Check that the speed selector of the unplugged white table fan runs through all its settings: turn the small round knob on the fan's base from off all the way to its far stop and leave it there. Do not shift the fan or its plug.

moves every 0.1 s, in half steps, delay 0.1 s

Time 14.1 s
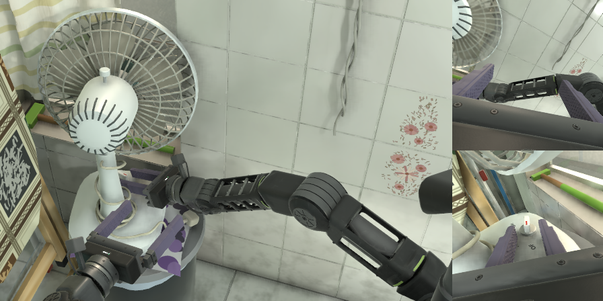C548 R440864554420535549555509583038e544789475 L467785467550507586584475453110e493743363

R488496509492514504500e466534449
R489500507492514504500e479530468
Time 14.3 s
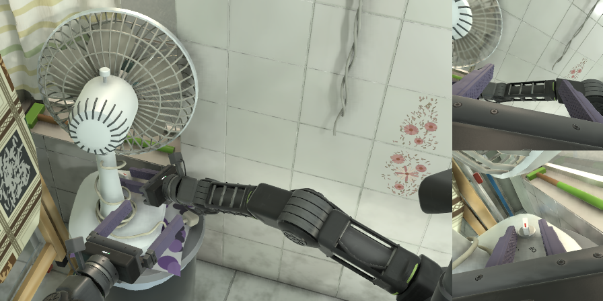C548 R438864555423537551559513580038e539793468 L467785467550507586584475453110e493743363

R492504507493512502500e487526485
R494506505e492524491
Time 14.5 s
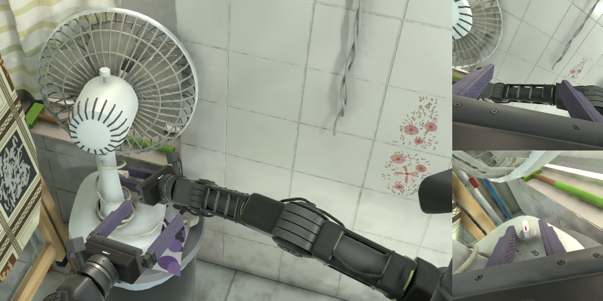C548 R437864556425538554563516576038e537796465 L467785467550507586584475453110e493743363

R498504503498504499500e494516498
R500500500500502500500e500504497
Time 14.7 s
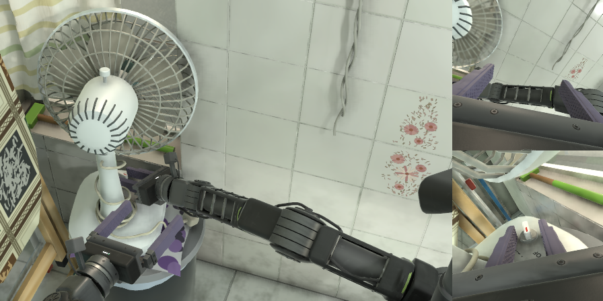C548 R436865557426538555564518574038e536798464 L467785467550507586584475453110e493743363

hold
hold
